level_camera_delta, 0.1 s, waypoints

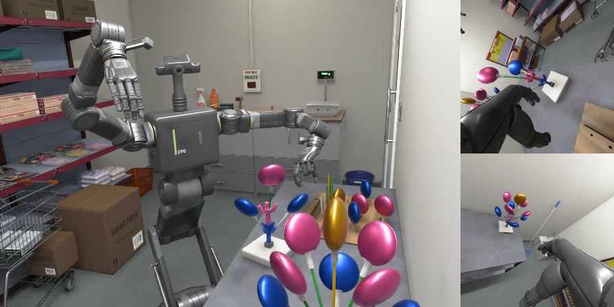R -264 138 936, 0 100 1, 48 1 -88, 96, tips 15 -12 123, 21 106 124, 4 106 125, -13 107 122, -28 104 102. L 276 514 1331, 14 94 -32, 86 4 50, 66, tips 15 -6 124, 23 -87 125, 6 -88 125, -10 -40 66, -22 -39 60. Base. Camera 1547, -2 28 96, 100 6 0

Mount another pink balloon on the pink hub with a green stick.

R500500500500500500500 L571536524500499500501t500501500i500500500m500500500r500500500l500500500 B500500500
